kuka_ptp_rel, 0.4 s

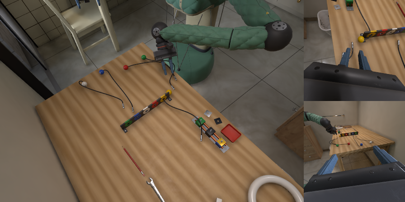R joints 33 68 -28 122 -53 36 -60, 680 -248 948, 35 92 -15, 93 -32 18, 110. L joints 95 66 -102 131 -128 109 123, 643 414 830, 32 61 -73, 89 -46 0, 25. Torso joints 480. Camera 1080 892 1642, -27 -43 -86, -74 66 -10

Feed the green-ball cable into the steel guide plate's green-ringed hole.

R: PTP_REL {A1 -0.11, A2 0.09, A3 0.11, A4 0.07, A5 0.08, A6 -0.05, A7 -0.06}
L: PTP_REL {A1 -1.78, A2 -0.90, A3 -1.07, A4 0.08, A5 -2.82, A6 0.65, A7 1.95}
